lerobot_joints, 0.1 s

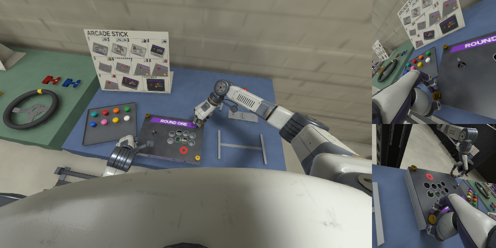R joints 44 32 -64 79 91 -76 -86, 468 -111 76, 0 0 -100, -49 87 0, 26, tips 15 26 124, 24 67 126, 6 68 125, -9 40 66, -21 39 59. L joints -27 18 -14 131 -18 -74 49, 337 233 78, 0 -1 -100, -91 -42 0, 24, tips 16 -28 124, 24 -67 125, 6 -68 125, -10 -40 58, -22 -40 53. Torso joints 776. Base. Head -3 62. Camera 114 -4 728, 47 -2 -88, -5 -100 0
{"right_j1.pos": 44.2, "right_j2.pos": 32.0, "right_j3.pos": -63.8, "right_j4.pos": 79.4, "right_j5.pos": 90.7, "right_j6.pos": -75.9, "right_j7.pos": -85.6, "right_grip.pos": 27, "right_thumb_x.pos": 15.3, "right_thumb_y.pos": 26.4, "right_thumb_z.pos": 124.2, "right_index_x.pos": 23.6, "right_index_y.pos": 67.5, "right_index_z.pos": 125.7, "right_middle_x.pos": 6.3, "right_middle_y.pos": 67.6, "right_middle_z.pos": 124.9, "right_ring_x.pos": -9.5, "right_ring_y.pos": 40.4, "right_ring_z.pos": 65.8, "right_little_x.pos": -21.2, "right_little_y.pos": 39.1, "right_little_z.pos": 59.3, "left_j1.pos": -27.0, "left_j2.pos": 18.2, "left_j3.pos": -14.3, "left_j4.pos": 130.7, "left_j5.pos": -17.7, "left_j6.pos": -74.2, "left_j7.pos": 49.4, "left_grip.pos": 25, "left_thumb_x.pos": 16.4, "left_thumb_y.pos": -28.0, "left_thumb_z.pos": 124.0, "left_index_x.pos": 23.9, "left_index_y.pos": -66.7, "left_index_z.pos": 125.4, "left_middle_x.pos": 6.5, "left_middle_y.pos": -67.6, "left_middle_z.pos": 125.4, "left_ring_x.pos": -9.8, "left_ring_y.pos": -40.2, "left_ring_z.pos": 58.1, "left_little_x.pos": -21.9, "left_little_y.pos": -40.1, "left_little_z.pos": 52.6, "t1.pos": 776.0, "forward.pos": 0.0, "left.pos": 0.0, "turn_left.pos": 0.0, "pan.pos": -2.9, "tilt.pos": 61.9}

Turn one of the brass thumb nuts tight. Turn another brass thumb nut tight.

{"right_j1.pos": 46.5, "right_j2.pos": 29.3, "right_j3.pos": -65.6, "right_j4.pos": 75.5, "right_j5.pos": 91.6, "right_j6.pos": -81.4, "right_j7.pos": -93.9, "right_grip.pos": 28, "right_thumb_x.pos": 15.4, "right_thumb_y.pos": 26.2, "right_thumb_z.pos": 124.2, "right_index_x.pos": 23.8, "right_index_y.pos": 68.2, "right_index_z.pos": 124.9, "right_middle_x.pos": 6.3, "right_middle_y.pos": 67.7, "right_middle_z.pos": 124.8, "right_ring_x.pos": -9.5, "right_ring_y.pos": 39.9, "right_ring_z.pos": 65.5, "right_little_x.pos": -20.7, "right_little_y.pos": 39.1, "right_little_z.pos": 58.9, "left_j1.pos": -25.4, "left_j2.pos": 13.5, "left_j3.pos": -15.8, "left_j4.pos": 129.5, "left_j5.pos": -25.2, "left_j6.pos": -79.9, "left_j7.pos": 55.6, "left_grip.pos": 24, "left_thumb_x.pos": 16.7, "left_thumb_y.pos": -28.9, "left_thumb_z.pos": 123.8, "left_index_x.pos": 23.8, "left_index_y.pos": -66.3, "left_index_z.pos": 125.2, "left_middle_x.pos": 6.5, "left_middle_y.pos": -67.6, "left_middle_z.pos": 125.3, "left_ring_x.pos": -10.4, "left_ring_y.pos": -40.8, "left_ring_z.pos": 57.5, "left_little_x.pos": -21.5, "left_little_y.pos": -39.9, "left_little_z.pos": 52.3, "t1.pos": 776.5, "forward.pos": 0.0, "left.pos": 0.0, "turn_left.pos": 0.0, "pan.pos": -2.9, "tilt.pos": 61.9}
